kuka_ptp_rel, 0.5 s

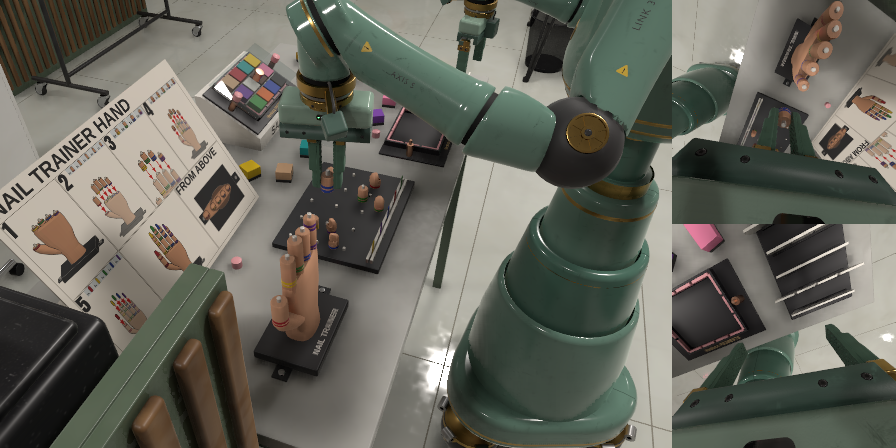R joints 6 -1 -9 100 48 -132 57, 366 -189 107, 0 0 -100, 0 -100 0, 110. L joints 4 48 11 101 102 -139 -14, 349 494 238, 0 -1 -100, 92 38 -1, 17. Torso joints 499. Base. Camera 46 1017 693, 36 -65 -67, -87 -49 1

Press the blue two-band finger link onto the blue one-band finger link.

R: PTP_REL {A1 0.01, A2 -0.06, A3 0.05, A4 0.08, A5 0.05, A6 -0.16, A7 0.04}
L: PTP_REL {A1 2.27, A2 4.34, A3 3.45, A4 -9.40, A5 0.73, A6 1.02, A7 -21.16}
L: GRIP(0.0)
